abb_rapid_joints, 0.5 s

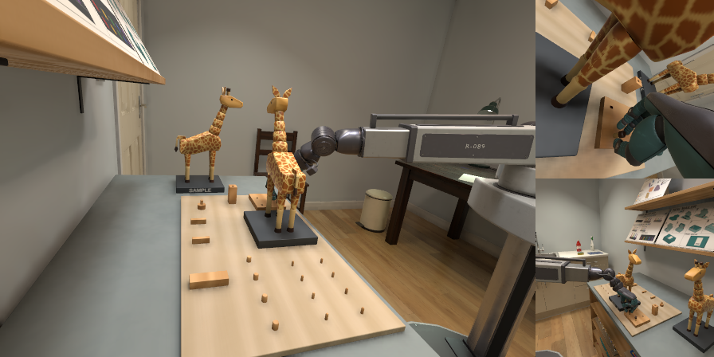R joints 3 84 92 -20 -49 10, 723 -80 54, -4 -24 -97, 99 -16 0, 14, tips 15 33 122, 24 62 123, 6 62 123, -8 32 78, -18 32 70. Torso joints 609. Camera 732 745 354, 4 -96 -28, -99 -7 10
MoveAbsJ [2.9,84.3,92.5,-20.1,-49.2,10.1], vmax, fine, tool0;
g_MoveTo 14.0;
Set_thumb [15.5,33.3,122.1];
Set_index [23.6,62.3,122.6];
Set_middle [6.4,62.2,122.7];
Set_ring [-8.4,31.5,78.2];
Set_little [-18.1,31.8,70.3];
Set_torso [608.8];

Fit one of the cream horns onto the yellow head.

g_MoveTo 3.0;
Set_thumb [15.5,36.9,121.4];
Set_index [23.5,56.7,121.5];
Set_middle [6.4,57.3,122.4];
Set_ring [-8.4,31.2,77.7];
Set_little [-17.8,31.9,70.8];
